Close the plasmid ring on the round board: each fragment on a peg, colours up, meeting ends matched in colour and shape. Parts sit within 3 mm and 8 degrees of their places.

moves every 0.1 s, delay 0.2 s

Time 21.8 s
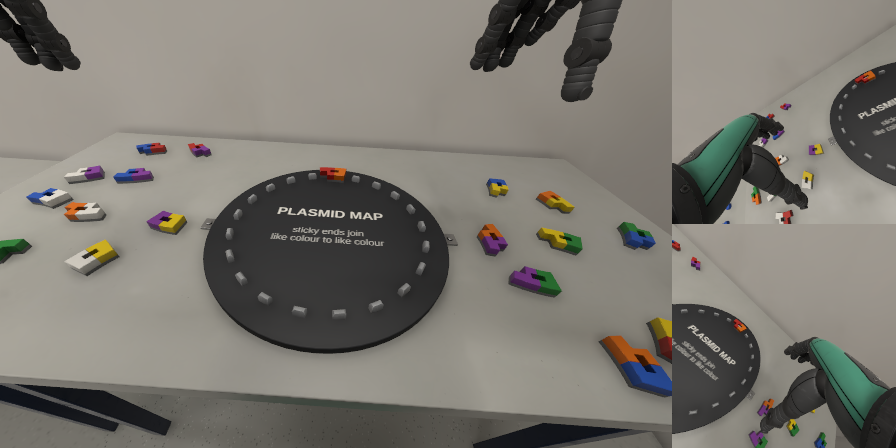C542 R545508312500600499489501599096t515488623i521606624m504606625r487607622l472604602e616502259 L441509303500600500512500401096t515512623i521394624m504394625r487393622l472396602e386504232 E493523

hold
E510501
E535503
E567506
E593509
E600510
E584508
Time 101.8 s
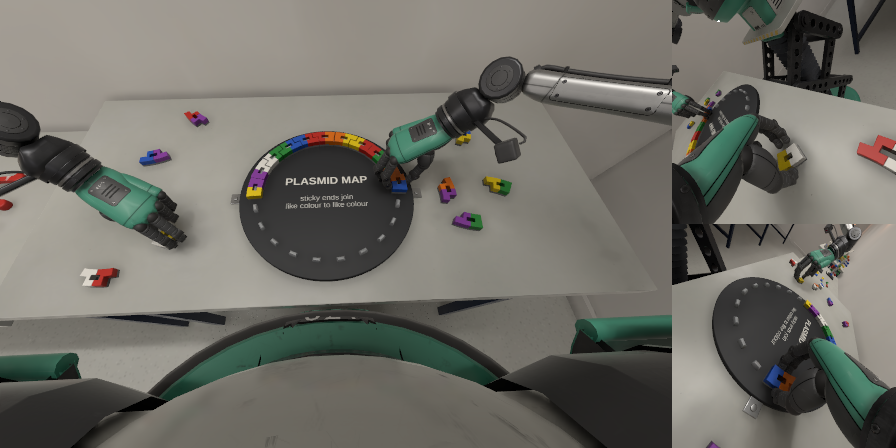C563 R537602325500600500401500489025t515527624i524567625m506567625r490543556l478542551e619531276 L422604296500600500409500541041t515480624i523424626m506425626r490460566l479461559e375529235 E498558

R500505500
hold
R500502500
hold
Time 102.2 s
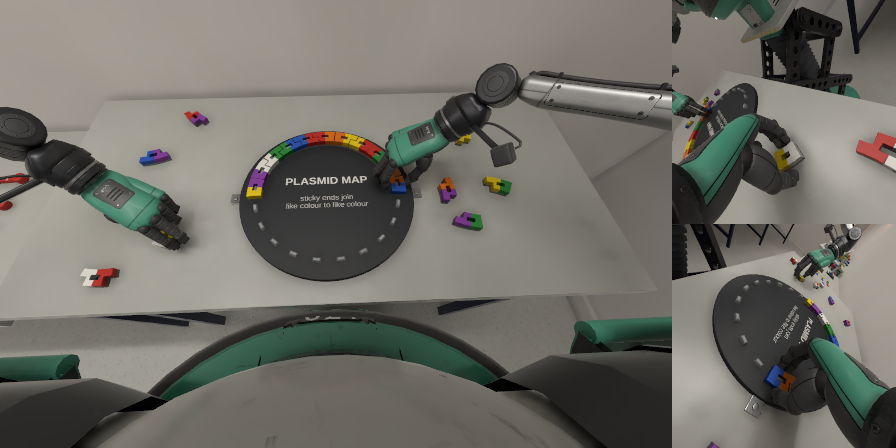C563 R537604325500600500401500489025t515527624i524567625m506567625r490543556l478542551e619532277 L422605296500600500409500541043t515482625i523424626m506424625r490460566l478461560e376530236 E498558

hold
R501501500t500511497i499495498m500494498 Lt500494500i500506500m500505500
R501500500t500501500i500499500m500499500 Lt500488500i500512500m500511500
Rt500499500i500501500m500501500 Lt500488500i500513500m500512500
Rt500498500i500501500m500501500 Li500505500
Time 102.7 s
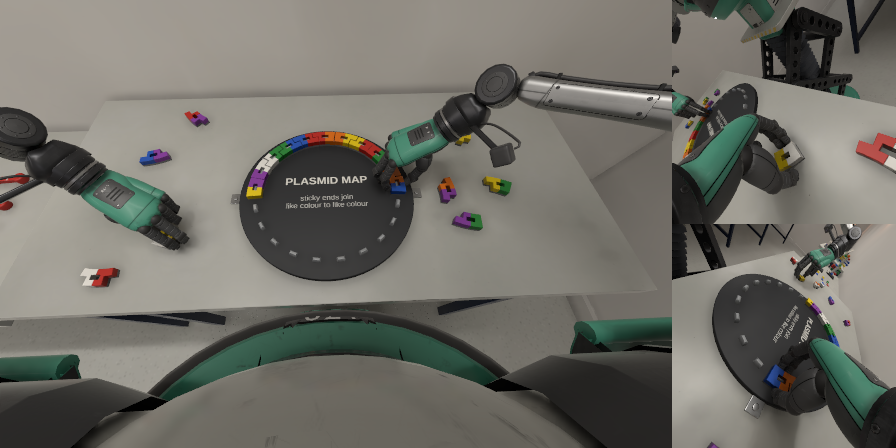C563 R537604325500600500401500489026t515527624i524567625m507568625r490543556l478542551e619532277 L422605296500600500409500541033t515477625i524430626m506429625r490460566l478461560e376530236 E498558

Rt500498500i500502500m500502500 Lt501494498i500502499m500500499r500500499l501500499
R500500499t500497500i500503500m500503500 Lt502484495i499505497m500503497r500500497l501500497
Rt500495500i500506500m500505500r500499504l500499503 Lt502477492i499510497m499508496
Rt500493500i500505500r500499503 Lt502479493i498511497r500500497
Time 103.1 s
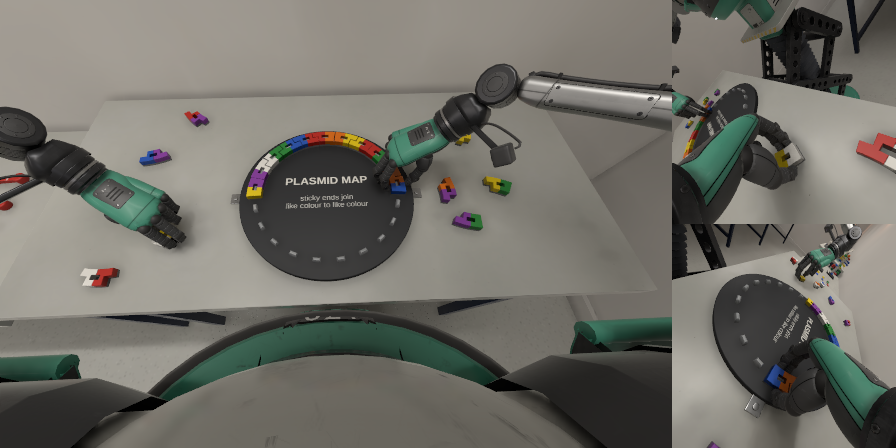C563 R537604325500600500401500489031t515525624i524570625m507570625r490543556l478542551e619532276 L422605296500600500409500541027t515474624i524433626m506432625r490460565l479461559e376530235 E498558

Ri500503500r500498507l501498506 Lt502479493i498513496m499512496r500500497l501500498
Rt500495500r500499504l500499503 Li498514496r500500497l501500498
Rt500499500r500500504 Lr500500497l500500498
Rt500501500r500500502l500500502 Lr500500497l500500498
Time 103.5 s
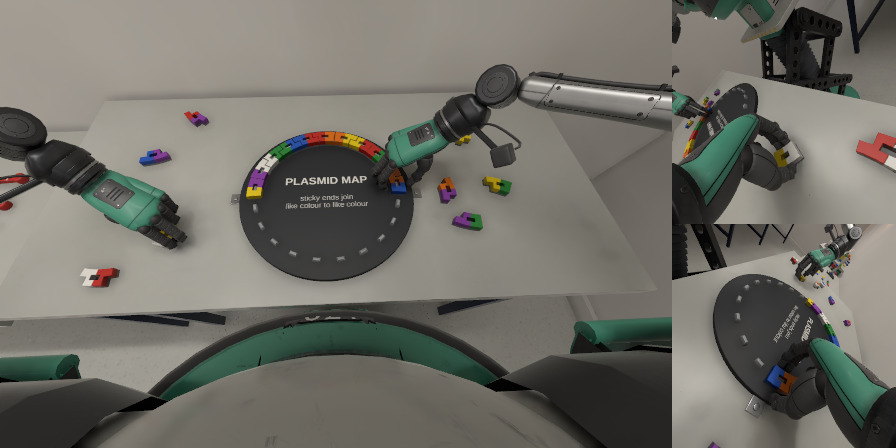C563 R537604324500600500401500489042t515518624i524574625m507575625r490541562l478540556e619532276 L422605296500600500409500541025t515472624i523433625m506433625r490460562l479461556e375530235 E498558

Rr500500502
Rr500500502 Lm500510496r500499497l500499498
R500498500t500497500i500503500m500503500r500500502l501500502 L500498500
R500488500 L500488500
R501477501i500503500r500499501 L502477500r499499499l500499498
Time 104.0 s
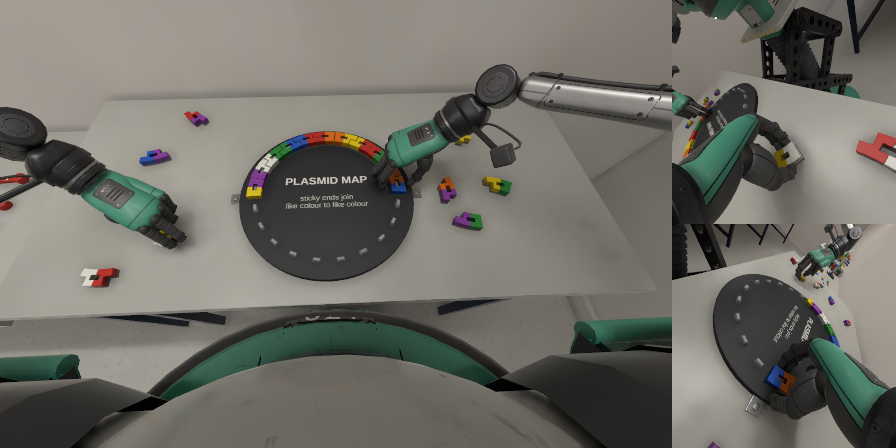C563 R537603324500600500401500489042t515518624i524575625m507575625r490541565l478540558e619531276 L422605296500600500409500541025t515473624i523433625m506433625r491460558l479460553e375530235 E498558

R508472507500501500500e505489494 L509472503500496500500
R518474514500503500500e504489495 L520474506500490500500
R532479526500506500500 L536476513500483500500r500499499l500499499
R542485535500508500500 L549480517500477500500
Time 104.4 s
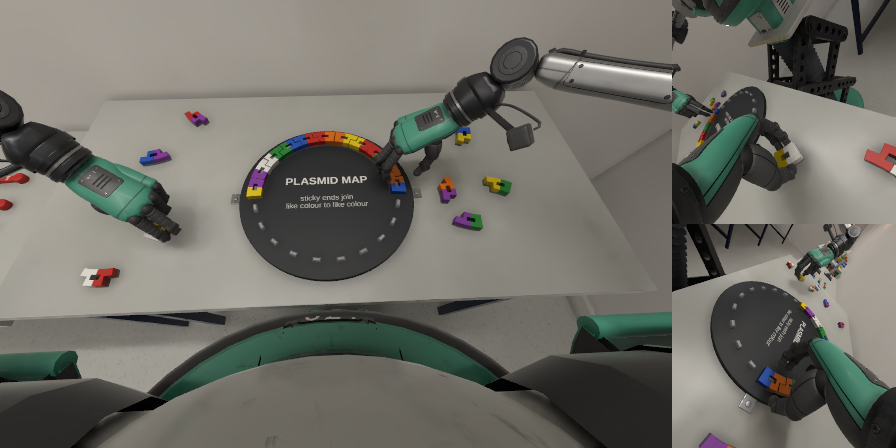C563 R540593327500600500400500490047t515516624i524578625m507578625r490540566l479540559e621528275 L426595297500600500406500535025t515473624i523433625m506433625r490459557l478459551e375528234 E498558

R548492541500509500500 L556486520500474500500
R549500541500509500500 L557495519500473499500e502498522
R549506541500509500500 L554502518500474499500e504497526
R548510541500509499500 L549506517501476499500
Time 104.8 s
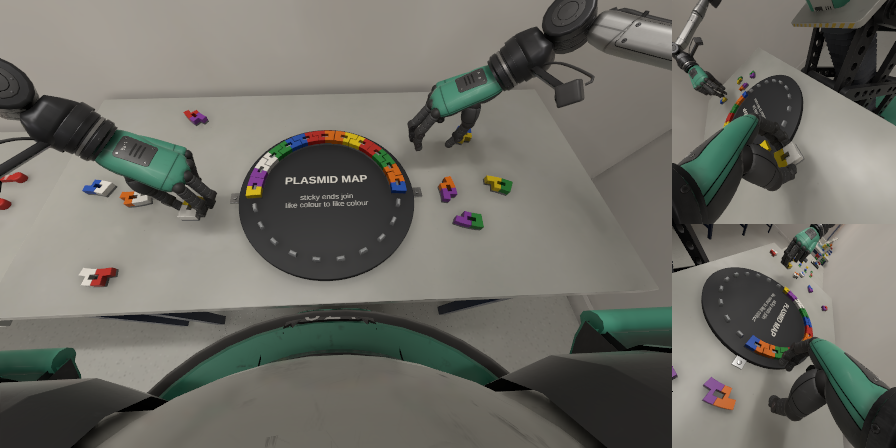C564 R558590343499600500400499503047t515516624i524578625m507578625r490540566l479540559e621527273 L447589304499600499400499502025t515473624i523433625m506433625r490458556l478458551e376528240 E498558

R546514539500509499500 L538510513501482499500
R542513536500509499500 L525512508501488499500
R532513527501506499500 L512511504
R520512517501504499500 L503510501500498500500
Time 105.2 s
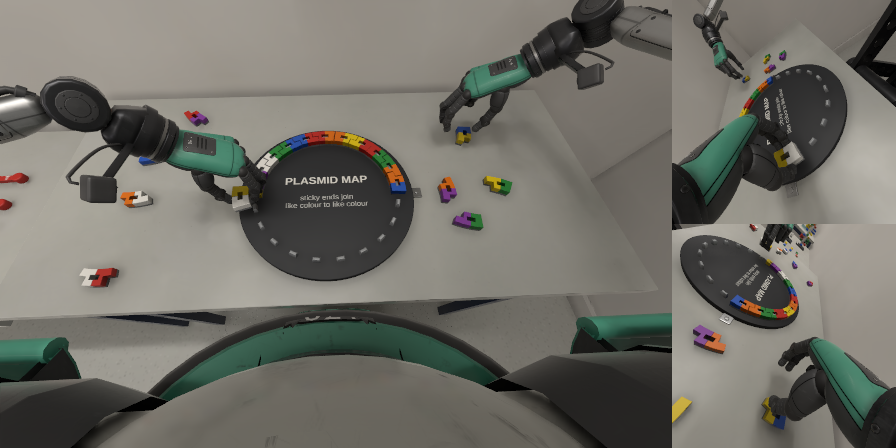C564 R577595359499600499401500515047t515516624i524578625m507578625r490540566l479540559e617530279 L463593310500600500403500475025t515473624i523433625m506433625r490458556l478458551e378528250 E498558

R509510508e494502507 L499507500
R503508503e497500503 L499505499
L500502499501500500500
R500502499
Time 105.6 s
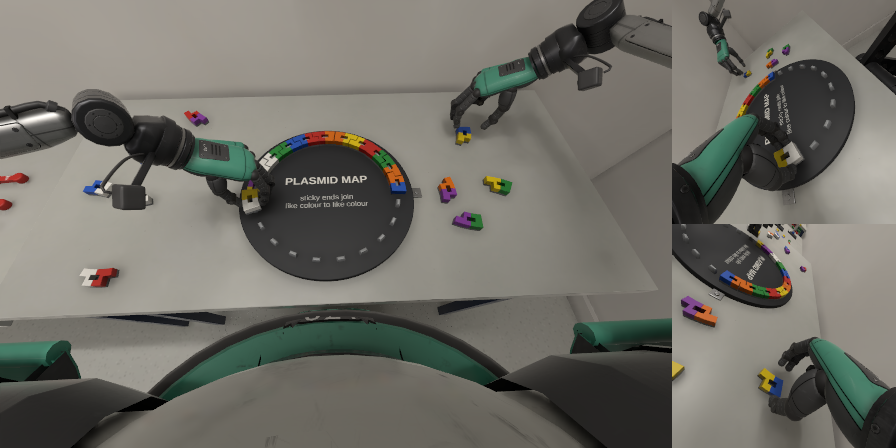C563 R583599364500600500402500519047t515516624i524578625m507578625r490540566l479540559e614532282 L464596310500600499404500474025t515473624i523433625m506433625r490458556l478458551e379529252 E498558

hold
hold
hold
R499501500 L500500501500499500500
R499503500 L500502501500498500500
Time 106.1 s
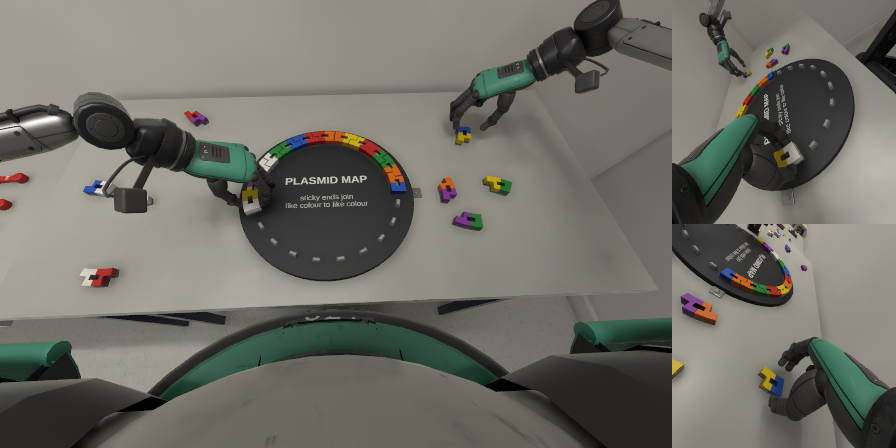C564 R583599364500600500402500519047t515516624i524578625m507578625r490540566l479540559e614532282 L464596310500600500404500474025t515473624i523433625m506433625r490458556l478458551e379529251 E498558

R500505500 L499503501500498500500
R500505500 L499504500
R500505500 L500505500
R500504500 L500506499
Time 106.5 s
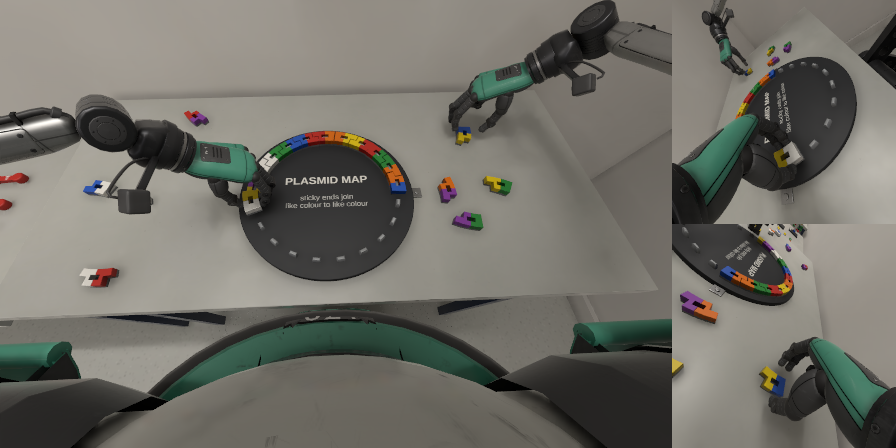C564 R583601364500600500402500519047t515516624i524578625m507578625r490540566l479540559e614533283 L463597310500600500404500471025t515473624i523433625m506433625r490458556l478458551e379530251 E498558

R500504500t500502500i500499500m500499500 L500506500t501478494i499512497r500499500
R500505500t501508500i500497500m500496499r500500499l500500499 L500506500
R500505500t500502500i500499500m500499500r500500501l500499500 L500506500
R500505500t500508499i499496499m500496499r500500499l500500499 L500506500
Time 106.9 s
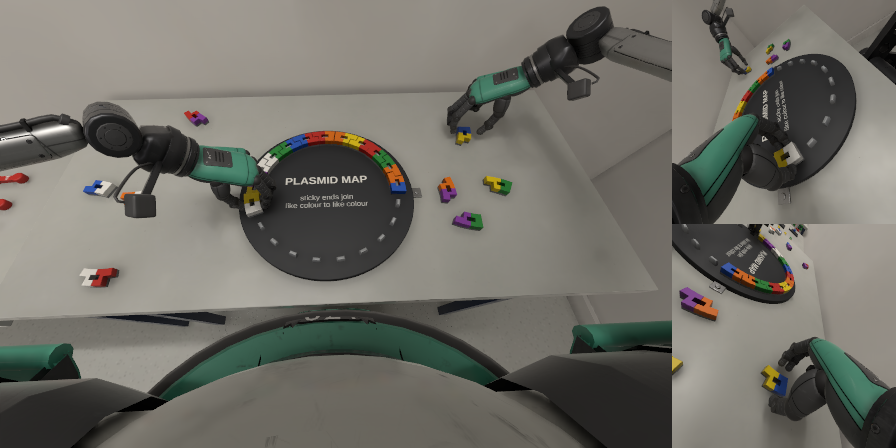C564 R583603364500600500402500519044t515518624i524577625m507576625r490540566l479540559e614533283 L464600310500600500404500471025t515473624i524433625m506433625r490457556l478458551e379530252 E498558

R500505500t500498500i500499500m500500501r500500501l500500501 L500505500
R500505499 L500505500
R500503499t500496501i500501501 L500504500
R500502500m500501500
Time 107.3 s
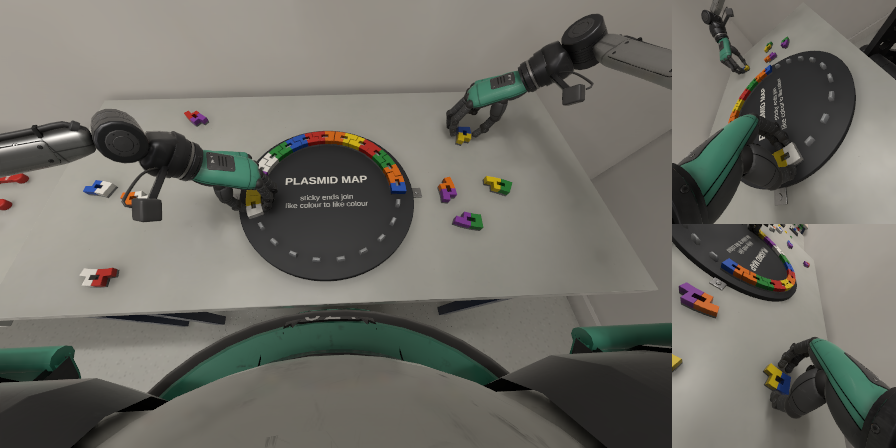C564 R583606364500600500402500519039t515520624i524575625m507575625r490540566l479539559e613534283 L464602310500600500404500471025t514473624i524434625m506433625r490457556l478458551e379531253 E498558

hold
hold
hold
Rt500506500i500494500m500494500 L499501500t501488497i499506498m500505498
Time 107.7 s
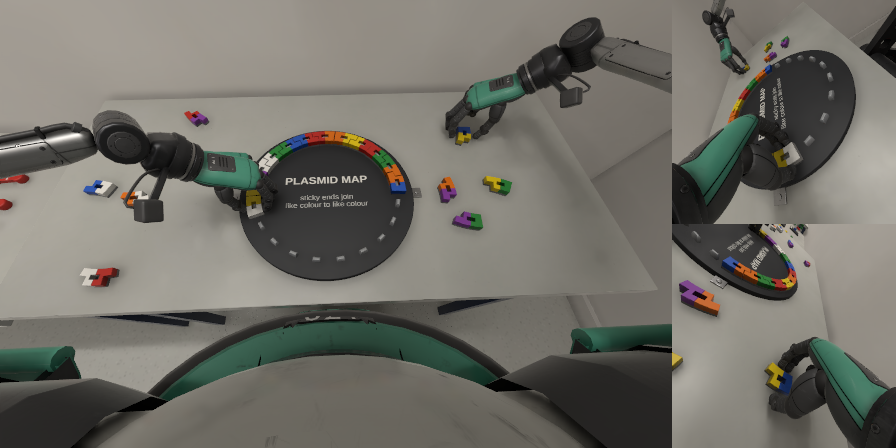C563 R583606364500600500402500519042t515518624i523575626m507576626r490540566l479539560e613535283 L464602311500600500404500471025t514473624i524434625m506433625r490457556l478458551e379531253 E498558

R500499500t500512500i500488500m500488500 L499499500t500499500i500501500m500501500
Rt500512500i500487500m500487500 Lt500501500i500499500m500499500
Rt500505500i500497500m500495500 Lt500502500i500499500m500499500
Rt501506498i500498499m499498498r500500499l500500499 L500500500t500502500i500498500m500498500
Rt502516495i499495497m499495496r500500497l500500497 Lt500502500i500497500m500497500
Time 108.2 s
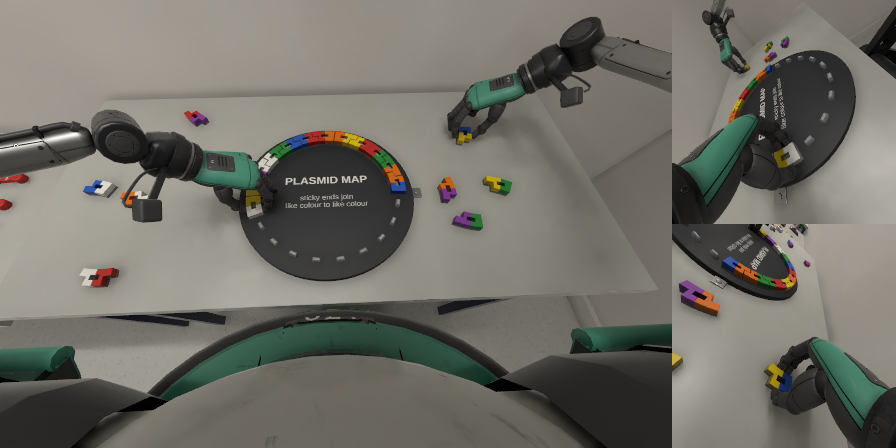C564 R583606364500600500402500519027t515525625i524566626m507567626r490540566l479539560e613535283 L463602310500600500404500471028t514475625i524432626m507431625r490457556l478458551e379531252 E498558

Rt502523492i499489496m499491495l501500497 Lt500506500i500493500m500493500r500501502l500502503
Rr500500497 Li500495500m500495500r500502506l500501503
Ri499488497m500489497r500500497l501501498 Lt501504500m500498500r500501505l501502506
Rr500500497l501500498 Lr500501503l501501503
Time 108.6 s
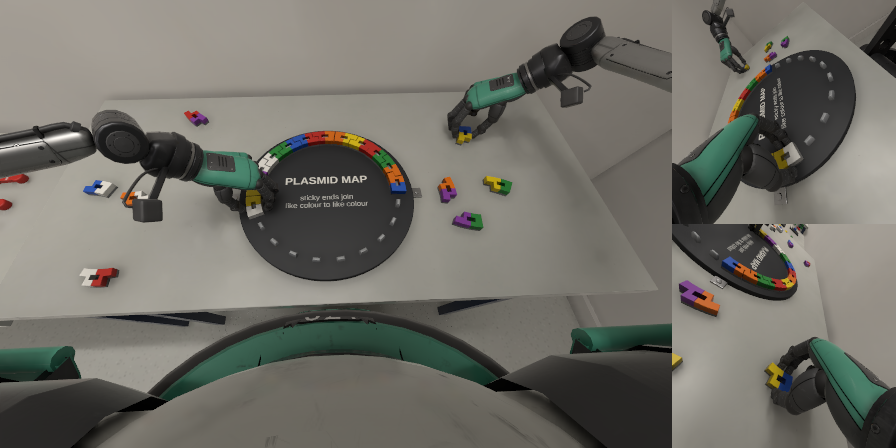C564 R583606364500600500402500519025t515527624i524567625m506567625r490540564l479539557e613535283 L463602310500600500404500471037t514479625i524427626m507426625r490458557l478459552e379531252 E498558

Rr500500497l500500498 Lr500500502l501502503
Rm499489496r500500497l500500498 Lr500500502l501501503
Lr500500502
Rr500501497l500501498 Lr500500502l500500502
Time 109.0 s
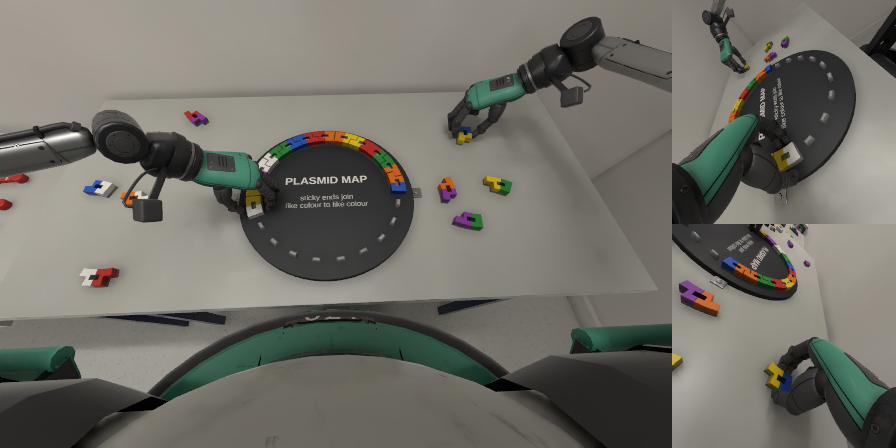C564 R583606364500600500402500519025t515527624i524567625m507567625r490540560l479540555e613535283 L463602310500600500404500471041t515481625i524426626m507426625r490459562l479461556e379531252 E498558

Lr500500502
Ll500500501
R500498499r499501499l500501498 L500498500t500502500i500498500m500497500
R500488499 L500488500t500503500i500496500m500496500r500501501
R499477498 L498477500500499500500i500497500
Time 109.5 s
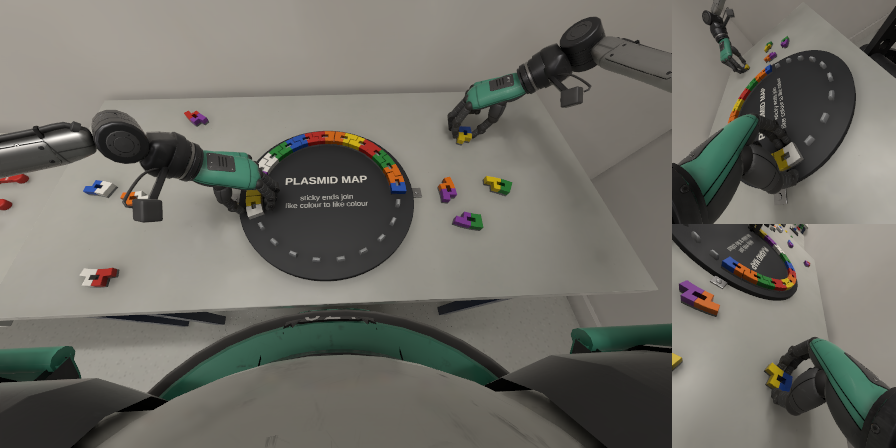C564 R583606363500600500402500519025t515527624i524566625m506567625r490541557l479541552e613535283 L463602310500600500404500471041t515481625i524425626m507426625r490459565l479461559e379531252 E498558

R492472491r500501499 L488472501500495500500
R482473481e515485482 L474474504500490500500
R468473466e520485474 L453482507500483500500
R458476454e521488469 L436489509500477500500
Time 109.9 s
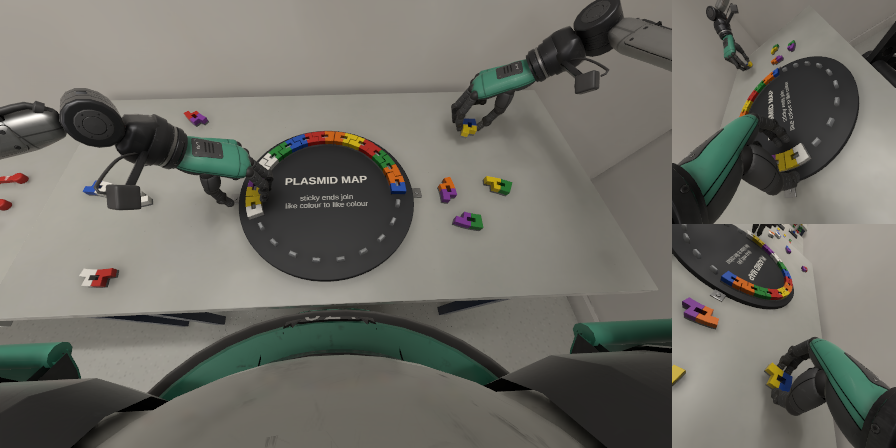C564 R579596360500600500402500519025t515527624i524566625m506567625r490542556l478542551e617530279 L458592311500600500406500465047t515484625i524422626m507422625r490460566l479461559e377529246 E498558

R452484447e518493470 L427495510500474500500
R450493446 L426498512500473500500
R450500447499499501500 L426500512499473500500
R451502448 L426502512499473500500
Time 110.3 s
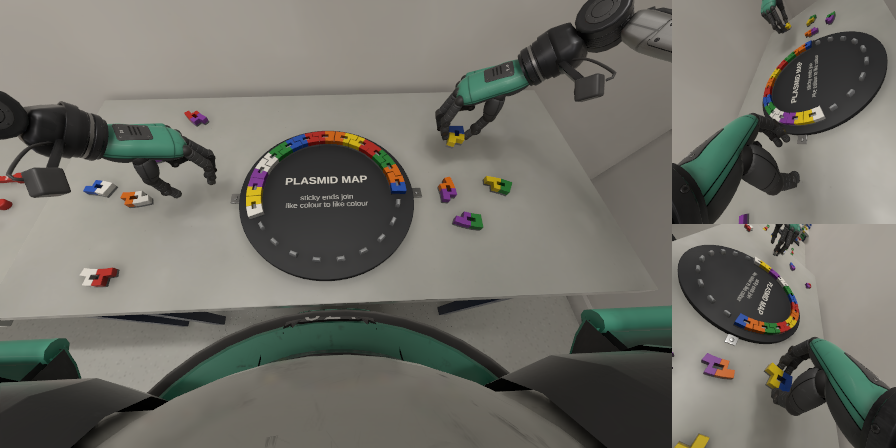C563 R561589340501600501402501519025t515527624i524566625m506567625r490542556l478542551e625527267 L431589316501600500424501435047t515484625i524422626m507422625r490460566l479461559e375528227 E498558

R452506450 L426505512500473501500
R456510453 L426509512500473501500e501502488
R467512464e499500502 L429512511500474501500e500502495
R479513477 L435513511500476501500e499502500
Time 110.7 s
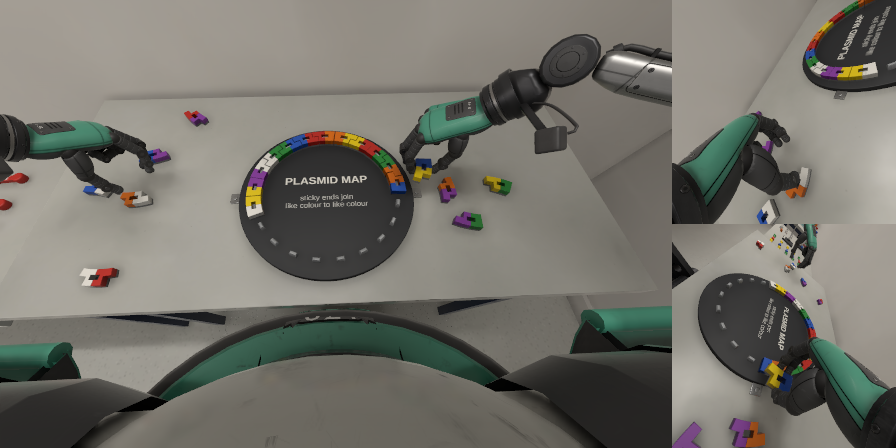C564 R542591320501600501402500518025t515527624i524566625m506567625r490542556l478542551e627528263 L400591320501600500454500411047t515484625i524422626m507422625r490460566l479461559e376527218 E498558

R490510490 L451513509500482501500e498500503
R497510496 L469514506500489501500
R500506500 L486511503500495501500
R501505501 L496508501500498501500
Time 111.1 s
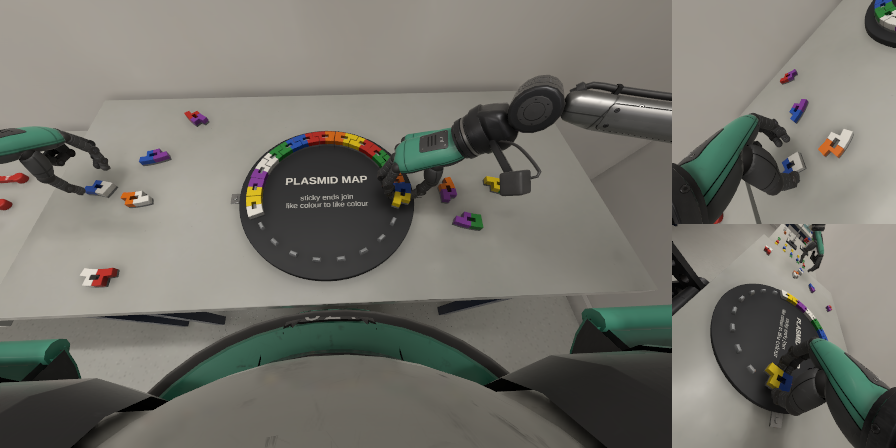C563 R536596313500600500402500518025t515527624i524566625m506567625r490542556l478542551e626528264 L379596324501600500480500402047t515484625i524422626m507422625r490460566l479461559e376528219 E498558

L501504500
R500501500
hold
L500500500
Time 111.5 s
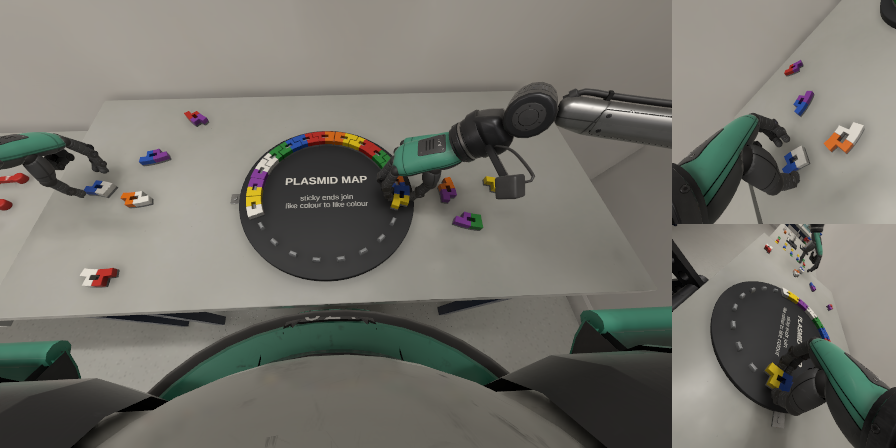C563 R536597314500600500402500518025t515527624i524566625m506567625r490542556l478542551e626528264 L378599324500600500481500402047t515484625i524422626m507422625r490460566l479461559e376528220 E498558

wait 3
R501500499 L500502500500499500500
R501501499 L500504500500498500500
R501503499500499500500 L500505500
R500505500 L500505500t500498500i500502500m500503500
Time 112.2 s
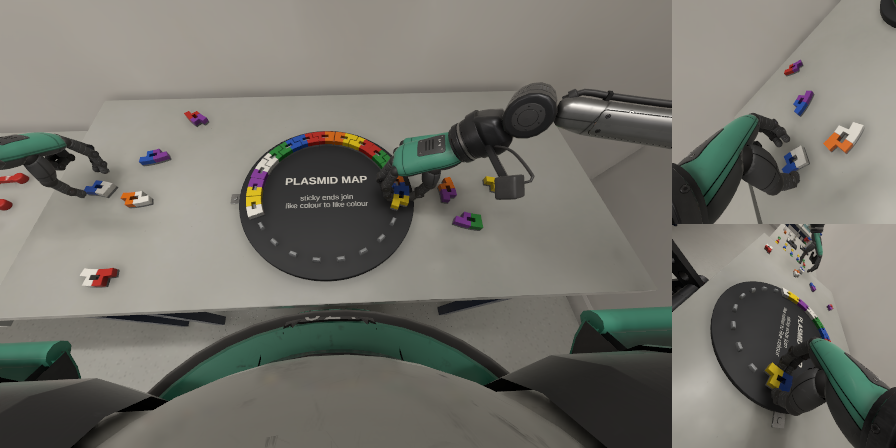C563 R536597313500600500402500518025t515527624i524566625m506567625r490542556l478542551e626528264 L378599324500600500482500402047t515484625i524422626m507422625r490460566l479461559e376528220 E498558

R500505500 L500505500t500494500m500502500
R500505500 L500506500t500498500
R500505500 L500506500m500501500
R500506501 L500506499
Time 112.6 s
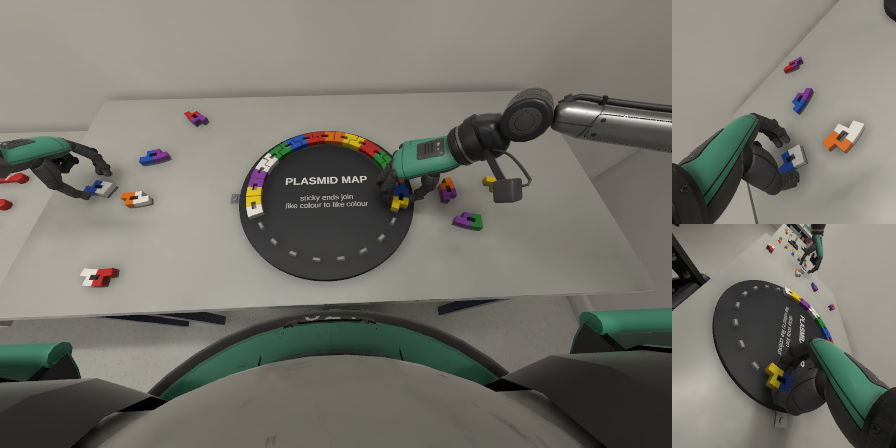C564 R536599313500600500401500517025t515527624i524566625m506567625r490542556l478542551e626529264 L378602324500600500483500401042t515481625i524424626m507424625r490460566l479461559e376528221 E498558

R500506501 L500505500
R500505501 L500505500
R500505500
R500505500
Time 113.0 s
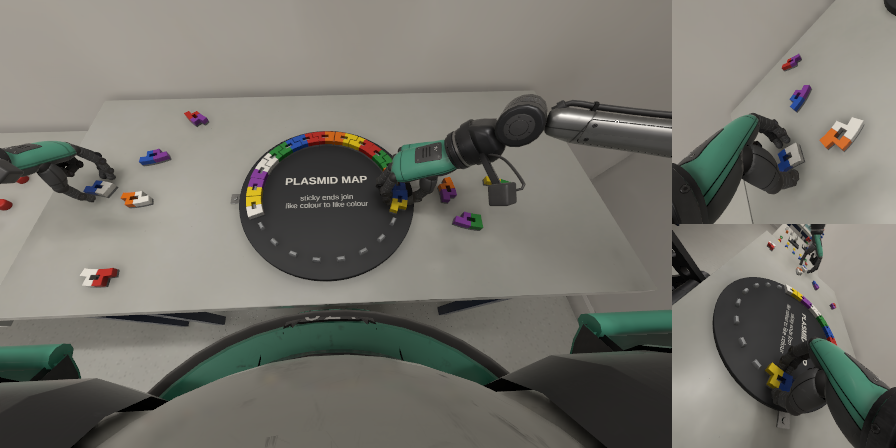C563 R536602313500600500401500517025t515527624i524566625m506567625r490542556l478542551e626529265 L378604324500600500483500401042t515482625i524424626m507425625r490460566l479461559e376528221 E498558

hold
hold
hold
R500500500t501516496i498491498m500492497r500501500 Lt500497500i500504500m500502500
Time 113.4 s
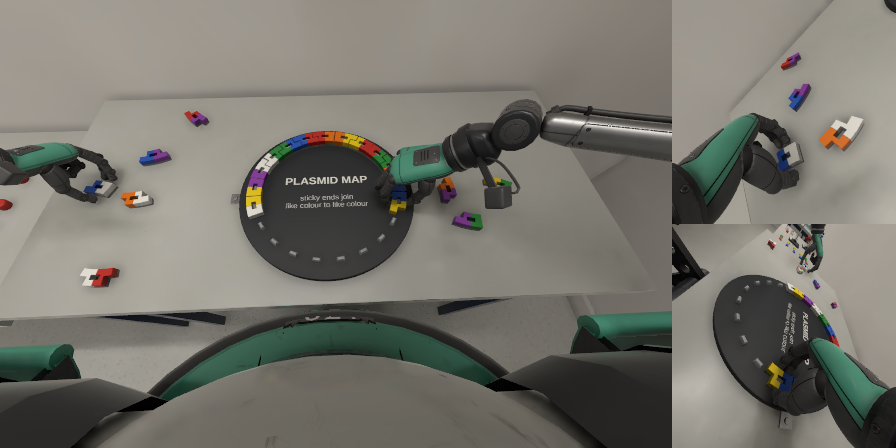C563 R536603314500600500401500517025t515527624i524566625m506567625r490542556l478542551e625530266 L378605324500600500483500401042t515482625i524424626m507425625r490460566l479461559e376528222 E498558

R500499500t500506499i499497499m500497499 Lt500491500i500509500m500508500
Rt500499500i500501500m500501500r500499500 Lt500488500i500513500m500512500
Rt500499500r500499500 Lt500488500i500512500m500512500
Rt500499500i501502500m500502500 Lt500500499i500502499m500502500
Rt500498500i500502500m500502500 Lt501490497i499504498m499502498r500500499
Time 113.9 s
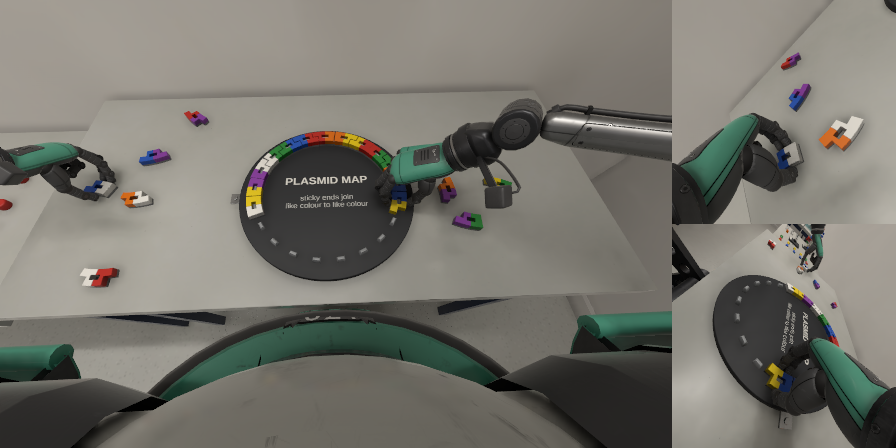C563 R536603314500600500401500517028t515525624i524567625m507568625r490542556l478542551e625530266 L378605324500600500483500401027t515475625i524433626m507433626r490460566l479461559e376528221 E498558

Rt500495500i500507500m500506500r500500501l500499501 Lt502481494i498507497m499505497r500500497l500499498
Rt500495500i500506500r500498503 Lt503474492i498511497m499509496l501500497
Rr500499506l500499504 Lt503476493r500500497
Ri500501500l500499504 Li498513496m500510496r500500497l501499497
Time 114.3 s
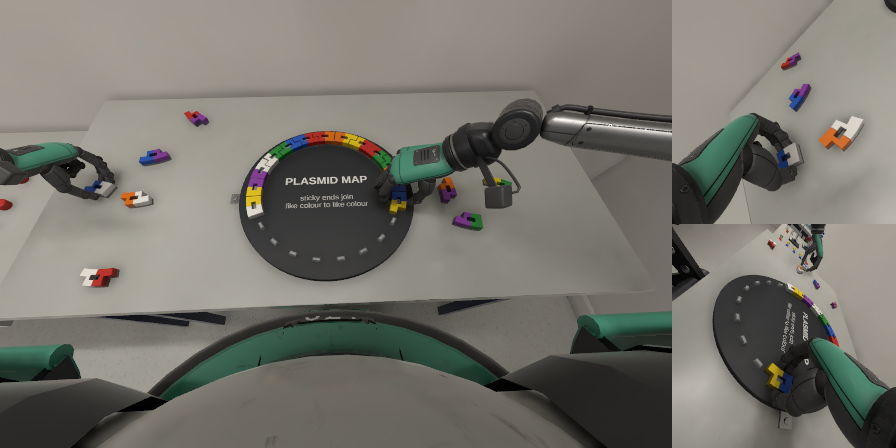C563 R536603314500600500401500517035t515522624i524572625m507572625r490542557l478541551e625530266 L378605324500600500483500401025t515474624i524434625m506433625r490460564l479461558e376528221 E498558

Rr500500503l501499506 Lt502478493r500500497l501500497
Rr500500502 Lr500500497
Rr500500502l501499504 Lr500500497l500500498
Rr500500502l500500502
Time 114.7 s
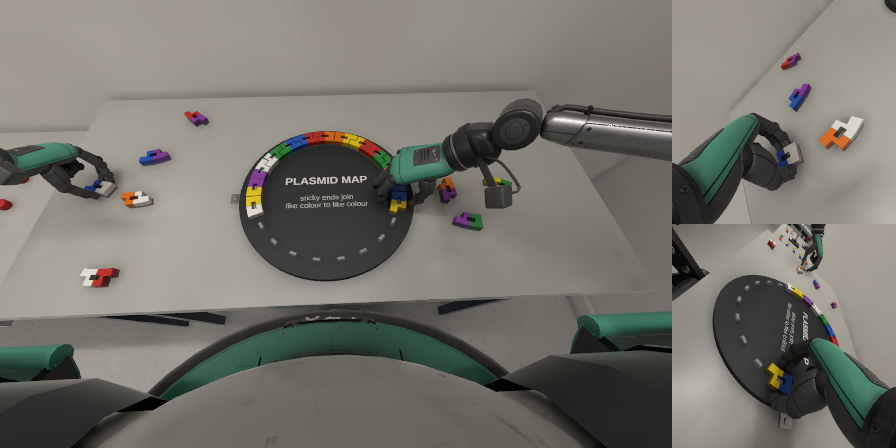C563 R536603314500600500401500517040t515519624i524574625m507574625r490541562l478539556e625530266 L378605324500600500483500401025t515473624i523434625m506433625r491460561l480461555e376528221 E498558

Rr500500502
Rr500500502l500500501 Lr499499498l500499498
R500498500t500497500i500503500m500503500 L500498500
R500488499i500504500 L500488500
R502477499t500497500 L501477500500501500500
